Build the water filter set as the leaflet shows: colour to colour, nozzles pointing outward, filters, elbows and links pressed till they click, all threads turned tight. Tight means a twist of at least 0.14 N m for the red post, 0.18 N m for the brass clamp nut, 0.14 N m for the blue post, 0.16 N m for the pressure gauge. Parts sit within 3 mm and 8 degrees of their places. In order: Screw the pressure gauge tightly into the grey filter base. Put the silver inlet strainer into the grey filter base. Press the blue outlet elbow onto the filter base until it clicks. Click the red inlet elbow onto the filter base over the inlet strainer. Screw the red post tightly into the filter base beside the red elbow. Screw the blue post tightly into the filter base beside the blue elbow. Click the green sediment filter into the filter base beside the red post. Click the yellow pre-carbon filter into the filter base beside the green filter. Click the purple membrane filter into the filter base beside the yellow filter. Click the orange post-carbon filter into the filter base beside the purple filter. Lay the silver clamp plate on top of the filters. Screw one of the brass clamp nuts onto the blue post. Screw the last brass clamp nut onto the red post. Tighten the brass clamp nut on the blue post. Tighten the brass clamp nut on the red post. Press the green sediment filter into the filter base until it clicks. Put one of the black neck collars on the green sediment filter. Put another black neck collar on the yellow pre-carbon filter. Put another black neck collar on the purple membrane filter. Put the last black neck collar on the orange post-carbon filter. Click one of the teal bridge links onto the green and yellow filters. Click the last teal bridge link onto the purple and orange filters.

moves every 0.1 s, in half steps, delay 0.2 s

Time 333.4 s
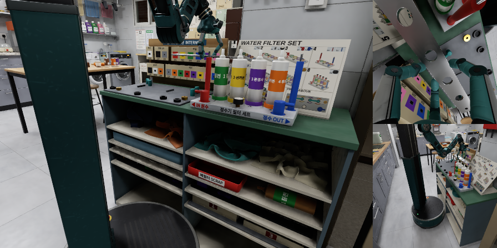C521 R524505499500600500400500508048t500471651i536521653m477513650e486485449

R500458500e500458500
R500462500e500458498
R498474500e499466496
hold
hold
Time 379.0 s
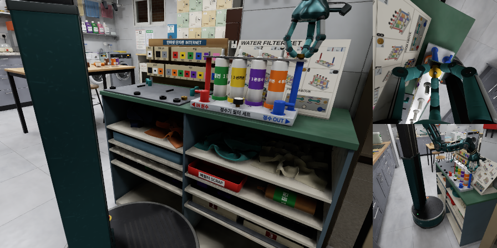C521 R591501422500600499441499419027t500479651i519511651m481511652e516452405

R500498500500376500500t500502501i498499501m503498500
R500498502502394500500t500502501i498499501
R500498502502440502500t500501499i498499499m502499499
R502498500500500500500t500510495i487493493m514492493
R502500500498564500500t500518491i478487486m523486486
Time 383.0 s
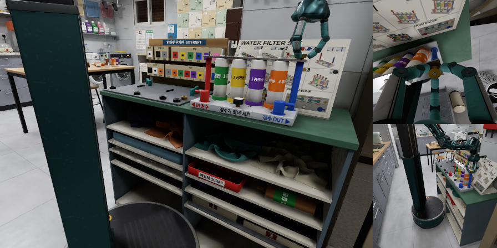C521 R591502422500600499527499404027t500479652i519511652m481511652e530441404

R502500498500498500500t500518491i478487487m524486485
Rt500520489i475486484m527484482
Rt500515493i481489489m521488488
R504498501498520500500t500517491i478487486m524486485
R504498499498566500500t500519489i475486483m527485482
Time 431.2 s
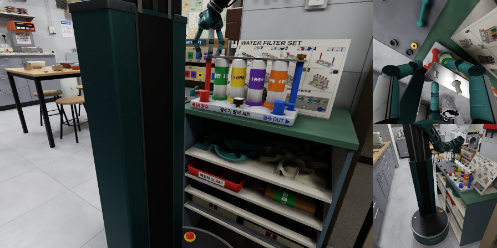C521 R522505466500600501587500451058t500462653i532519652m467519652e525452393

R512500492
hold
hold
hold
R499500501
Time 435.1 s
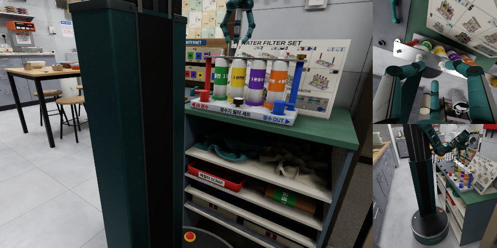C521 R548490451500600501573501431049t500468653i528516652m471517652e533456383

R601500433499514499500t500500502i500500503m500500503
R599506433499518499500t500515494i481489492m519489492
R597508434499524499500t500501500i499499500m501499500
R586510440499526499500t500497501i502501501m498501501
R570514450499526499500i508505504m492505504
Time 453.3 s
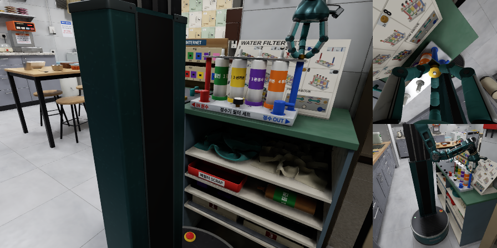C521 R591502422500600500456500410024t500479651i517510651m483510651e536462365

R501500499500376500500t500500501i499499500m502499500
R500498500501374501500t500508497i489494495m511493495
R500498500501384501500t500516493i480488488m521488488
R501498501501426501500t500521489i474485483m526485483
R500498503500480500500
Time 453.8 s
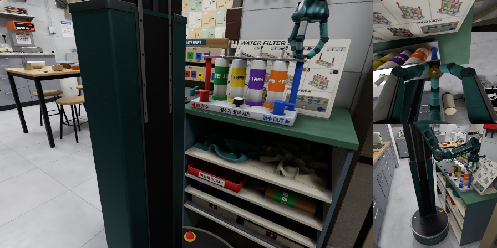C521 R591502422500600499539499408024t500478652i517510651m483510651e545458368

R500498503499544499500i476486484m523486484
R499498501499594499500
R499498501500620500500i477487485
R499498501501626499500t500516492i482490489m518489489
R500498503501626499500t500505498i493496497m506496497
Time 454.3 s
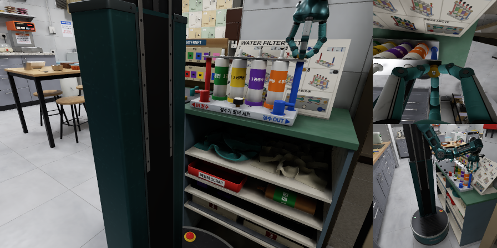C521 R591502421500600499539499408020t500479651i515508650m485509650e546458368

R501500501500610497500t500499500i499499499m499500500
R499500501501526499500t500498500i500500499
R499500501500436500500t500497500i501500499m500500499
R501502501500388500500t500497500i500500499m499500499
R501502501500376500500t500497501i503502501m500500501
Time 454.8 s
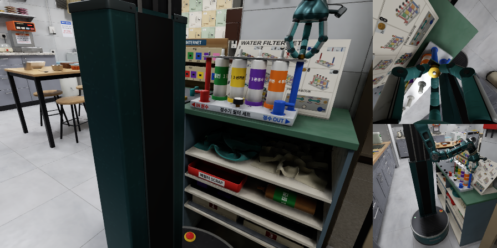C521 R591502422500600500457500410024t500478651i517510651m483510651e536462364

R503500500500376500500t500506498i493496497m507496497
R503498500500384500500t500515494i482490491m519489490
R500498500501426501500t500522490i474485484m526485483
R499498501500470503500t500518491
Rm526485483
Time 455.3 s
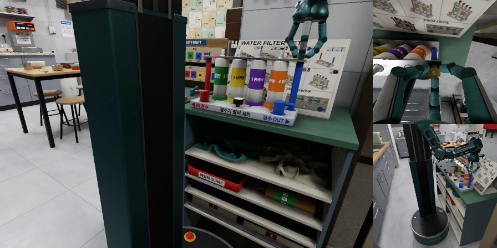C521 R591502422501600500557499418022t500479650i516509650m484509651e548456370

hold
hold
Ri477487485
hold
hold
hold
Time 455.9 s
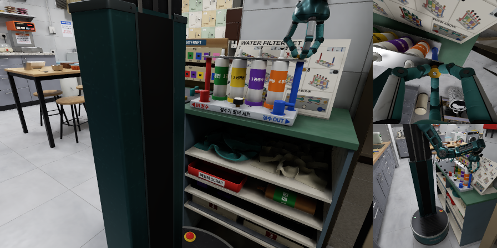C521 R591502422500600500566500425021t500481650i515509650m483510651e550455371

R499498499501522499500t500520489i474486482m529483479
R499498499501544499500t500522488i472485480m532482476
R497498497500556500500i471485479
R499498499500556500500t500521488i471485479m532481475
R497498497500558500500i471485479m533481475
R496498499500554500500i471486479m532482476
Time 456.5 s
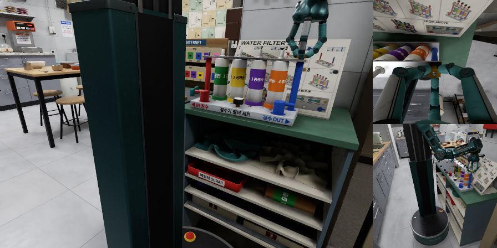C521 R592502422500600500541500409020t500482650i515508650m483510651e546457369

R496498502501536499500t500523487i472486480m532482476
Rt500525486i472486480m529483477
Ri472486481
R500500506i472486480
R500500503500500500500i472486480
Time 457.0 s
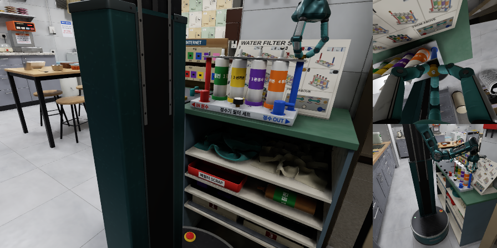C521 R591502421501600500512500401019t500479651i514508649m486508650e541460366

Ri472486480
Ri472486480m528483478
Ri472486480m528483478
R500500500500500500500i473486480m528483478
Ri473486480m528483478
hold
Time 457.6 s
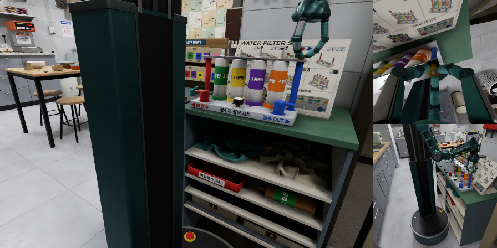C521 R591502421500600500513500401019t500479651i514508650m486508650e541460366

hold
R500500500500500500500i473485481m528483478
Ri473485481m527482478
Rm527482478
Rm527482478
Rm527482478
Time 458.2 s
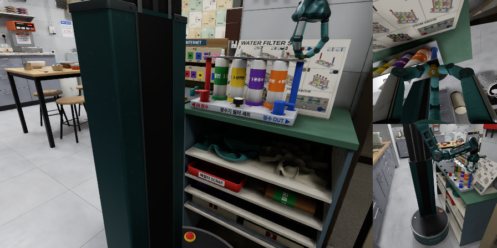C521 R591502421500600501514501401019t500479651i514508650m486508650e541460366

Rt500515493i484491491m516489490
R499500504500506500500t500501499i498499499m502499499
R500500506t500499500i501500500m499500500
R500500506500504500500t500499500i501501500m499501500
Rt500499500
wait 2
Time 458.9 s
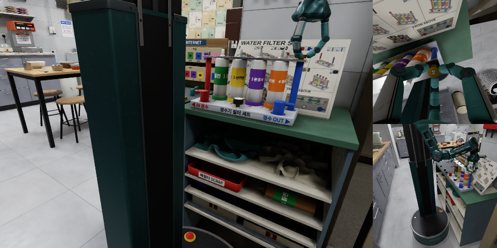C521 R591502421500600500512500401025t500477651i516509650m483510651e541460366

Rt500501500m502499499
Rm502499498
R499500501500516500500m503499498
R499500501500548500500t500501500i499500499
R499500501500558500500
R500500500500534500500m503498499
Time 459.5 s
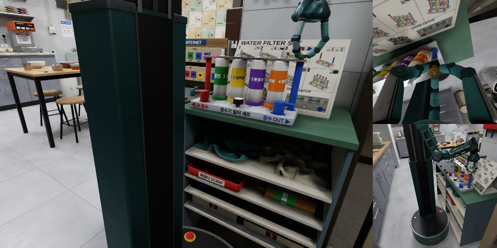C521 R591502422500600500503500400025t500477651i517510650m482510651e541460366

R500500500500510500500
Ri498499499m503498499
hold
Ri497498499
hold
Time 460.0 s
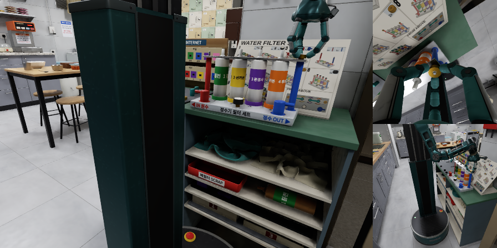C521 R591502422500600500481500402025t500478651i518510650m483510650e538461365

Rm504498499
hold
Ri497498498
Rm504498498
R500500500500522500500t500502502i503502502m498501502
R500500500500566500500i504502503m497502502
R500500500500578500500t500503501i504502502
R499500501501548499500t500506500
Rt500506497i494496497m506496497
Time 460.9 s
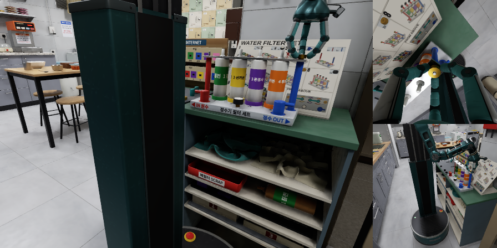C521 R591502422500600500454500411027t500479653i520512652m481511652e536462364

R499500499500502500500t500521489i474485485m526485484
R500502497t500533477i461477468m539477467
Rt500537472i459476461m542475459
R500498497500490500500i460477463m541476460
R500498497500468500500
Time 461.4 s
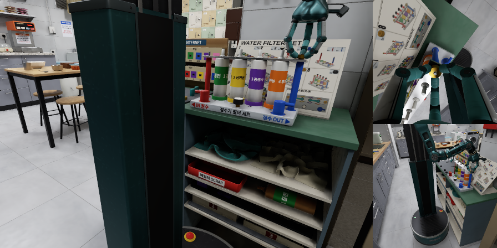C521 R591502422500600501443501418020t500483651i516510650m484509651e534462364

R501498499500448500500m541476461
R501498499500440500500t500536473
R500498500500440500500
R500498500500442500500
R500498500500442500500i462477464m540476462
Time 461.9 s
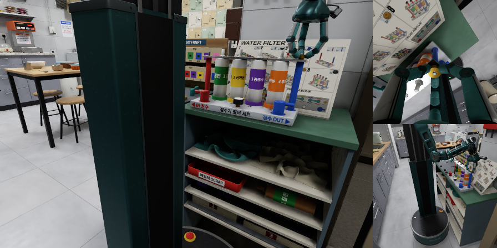C521 R591502422500600501475501403019t500482652i515509650m485509650e536462364

R500498500500440500500
R500498500500440500500
R500498500499442499500t500533477i466479470m536478468
R500498500499442499500t500528482i471482478m530480476
R500498500499442501500t500528483i473482480m529481478
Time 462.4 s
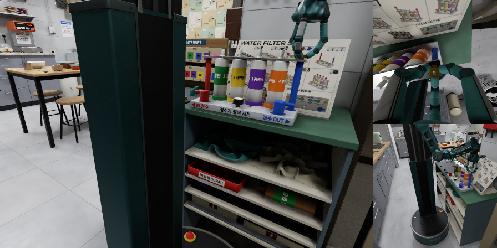C521 R591502422500600501527501404019t500482652i515509650m485509650e543459366

R500498500499454501500t500517492i484489490m517488489
R500498500500476500500t500502499i498499499m502499499
Rt500499500i501500500m499500500
Rt500499500
R500500500499522499500t500499500i501500500m499500500
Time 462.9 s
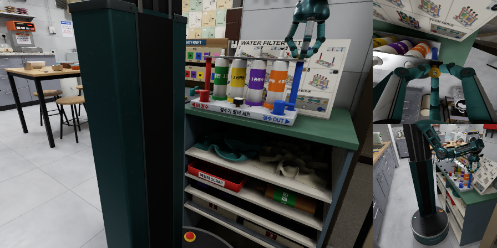C521 R591502422500600501560501420022t500480652i517510651m483510651e549456370

R500500500499564499500t500498499i501501499m499501499
R499500499500598500500t500497499i502501499m498501499
R499500499501612501500i501501500
R499500501503592500500
R499500501501550499500t500499500i502501501m498501501
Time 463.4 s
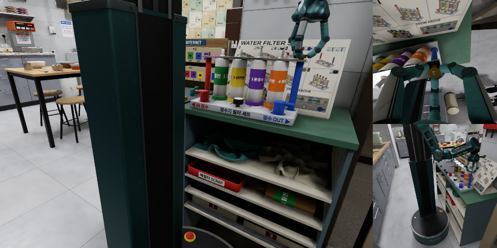C521 R591502422500600500515500401028t500477651i519511650m481511651e543459367

Rt500498501i503501502m498501502
Rm498501502
Ri502501501m498501501
hold
Ri501501500
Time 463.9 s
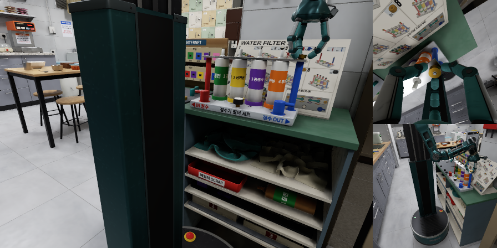C521 R591502422501600500482500402034t500474652i521512652m478513652e538461365

hold
hold
R500500500499548501500t500505500i496498500m504498500
R500500500500588500500
R499498501501570499500t500505500m504498500
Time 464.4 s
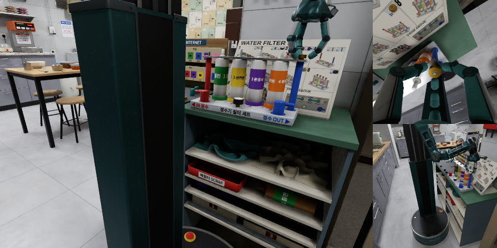C521 R591502422500600500480500402035t500474652i522513652m477513652e538461365

R497498500501528499500t500505500i496498500m504497500
R500500500t500502500i496498500m504498500
Rt500499500i496498500m504497500
Rt500508496i491495495m509495495
R499500499500496500500t500524487i473485481m528484480
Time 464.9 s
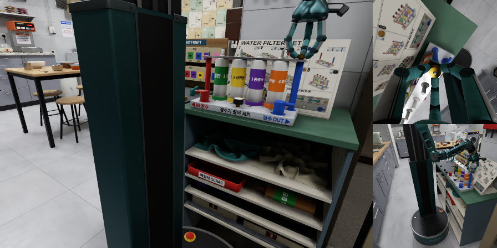C521 R591502422501600500443501418024t500479653i518510653m482510653e534462364

R500500500500478500500t500531482i466480473m535480472
R500500500500456500500t500529483i468481475
R499498499500444500500t500531480i465479470m537478468
R499498499500442500500
R499498499500442500500
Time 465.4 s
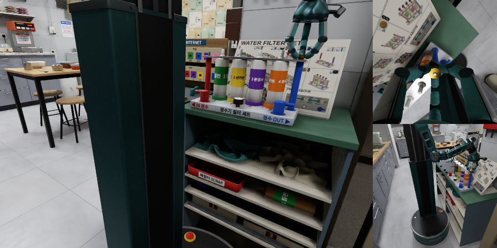C521 R591502422501600500461500408020t500482651i515509651m484509652e535462364

R499498499500442500500t500533477i462478465m541476462
R499498499500442500500t500536474i459476459m543475456
R499498499500442500500
R500498497500442500500
R500498497500442500500i459477460
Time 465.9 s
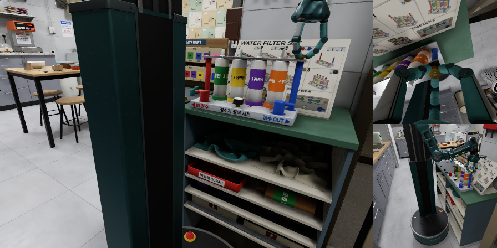C521 R591502422501600500513500401019t500483651i515509651m484509652e541460366

R499498499500442500500
R500498497500448500500
R500498497500468500500
R500498497500488500500
hold
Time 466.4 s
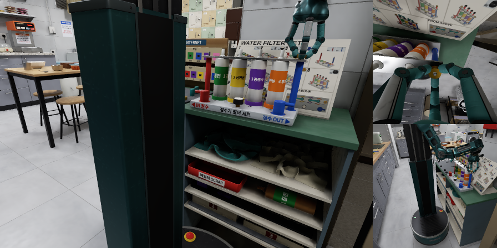C521 R591502422500600501558501419019t500483651i515509651m484509652e548457369

hold
Rt500520490i475486484m526485483
Rt500501500i499500500m501500500
Rt500499500i501500500m499500500
R500500497499508499500t500499500
R500500497497546500500t500499499i501500499m499501499
R499500499499588501500t500499499i501501500m498501500
